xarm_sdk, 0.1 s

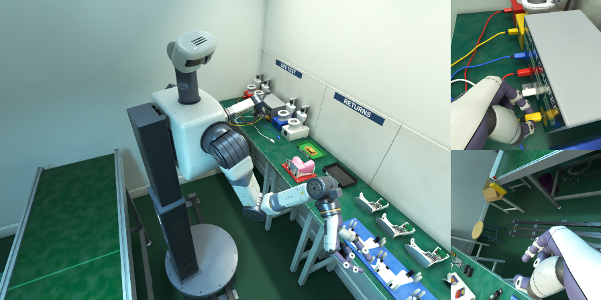R 212 -652 251, 27 -92 -28, -88 -12 -45, 12, tips 15 28 124, 15 66 125, 6 43 74, -10 41 66, -22 39 59. L 733 333 44, 51 -27 -81, -11 -96 25, 1, tips 14 -36 124, 20 -57 126, 7 -45 63, -10 -43 56, -22 -42 51. Base. Camera -254 -710 894, 42 66 -63, 84 -55 -2
right.set_servo_cartesian([211.9, -651.8, 250.9, -121.7, -57.7, -136.1])
right.set_gripper_position(103)
right.move_thumb(14.6, 28.0, 124.3)
right.move_index(15.0, 66.3, 125.4)
right.move_middle(6.4, 43.0, 73.6)
right.move_ring(-10.2, 40.7, 65.7)
right.move_little(-21.6, 39.3, 59.5)
left.set_servo_cartesian([733.0, 332.8, 43.8, 162.8, -31.5, 2.9])
left.set_gripper_position(6)
left.move_thumb(14.1, -35.7, 123.8)
left.move_index(19.6, -57.3, 126.0)
left.move_middle(6.7, -45.5, 62.7)
left.move_ring(-10.1, -43.2, 55.9)
left.move_little(-21.8, -41.7, 50.7)
base.move(0.0, 0.0, 0.0)

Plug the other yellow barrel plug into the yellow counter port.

right.set_servo_cartesian([212.5, -652.1, 250.6, -121.8, -57.7, -136.0])
right.set_gripper_position(106)
right.move_thumb(14.8, 28.0, 124.3)
right.move_index(14.9, 65.9, 125.3)
right.move_middle(6.3, 43.2, 73.9)
right.move_ring(-10.2, 40.7, 65.1)
right.move_little(-20.8, 38.8, 59.6)
left.set_servo_cartesian([734.9, 330.2, 43.8, 162.7, -31.6, 2.8])
left.set_gripper_position(0)
left.move_thumb(19.6, -60.7, 113.8)
left.move_index(21.5, -29.3, 112.0)
left.move_middle(6.6, -45.1, 62.7)
left.move_ring(-10.3, -43.4, 55.8)
left.move_little(-21.1, -40.8, 51.4)
